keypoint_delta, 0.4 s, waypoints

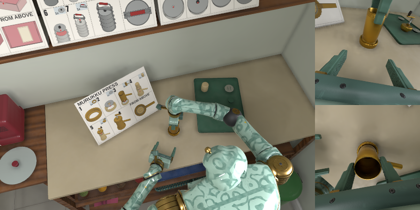R 43 1363 674, -1 100 1, 12 0 99, 54. L -2 1415 555, 33 38 87, 94 -1 -35, 88. Base. Camera 1467, -3 86 50, 100 3 0

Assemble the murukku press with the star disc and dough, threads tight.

R499504498457499542544500461 L500500500 B500500500
